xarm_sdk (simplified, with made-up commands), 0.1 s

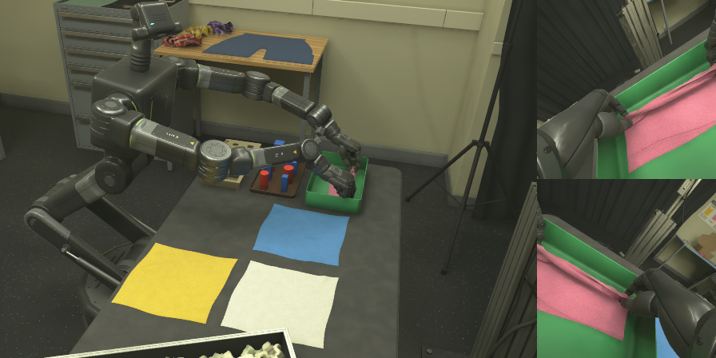R 748 11 28, 17 12 -98, 98 -1 18, 0, tips 15 49 123, 16 64 125, 7 45 63, -10 43 56, -22 42 51. L 747 214 28, 17 -13 -98, -98 1 -18, 0, tips 16 -50 123, 15 -65 125, 6 -45 63, -10 -43 56, -22 -42 50. Base. Camera 812 -1431 932, -19 84 -51, 97 24 4
right.set_servo_cartesian([748.0, 11.0, 28.2, 169.8, -6.9, 90.8])
right.set_gripper_position(0)
right.move_thumb(14.8, 48.9, 123.4)
right.move_index(15.7, 64.2, 124.8)
right.move_middle(6.6, 45.3, 63.0)
right.move_ring(-10.1, 43.3, 55.7)
right.move_little(-21.9, 41.8, 50.6)
left.set_servo_cartesian([746.9, 213.5, 28.0, -169.8, -7.1, -91.6])
left.set_gripper_position(0)
left.move_thumb(16.1, -49.8, 123.0)
left.move_index(15.5, -65.5, 124.7)
left.move_middle(6.4, -45.0, 62.6)
left.move_ring(-9.7, -42.7, 55.8)
left.move_little(-21.9, -41.7, 50.5)
base.move(0.0, 0.0, 0.0)

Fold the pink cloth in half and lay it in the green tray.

right.set_servo_cartesian([747.4, 10.9, 31.7, 169.8, -6.9, 90.8])
right.set_gripper_position(4)
right.move_thumb(16.2, 59.9, 118.8)
right.move_index(17.4, 52.0, 121.2)
right.move_middle(6.6, 45.3, 62.8)
right.move_ring(-10.2, 43.6, 55.6)
right.move_little(-21.4, 41.5, 50.9)
left.set_servo_cartesian([747.2, 213.3, 31.2, -169.9, -7.2, -91.7])
left.move_thumb(16.1, -59.3, 118.9)
left.move_index(17.1, -54.6, 121.7)
left.move_middle(6.5, -44.9, 63.1)
left.move_ring(-9.8, -42.9, 55.8)
left.move_little(-21.5, -41.6, 50.8)
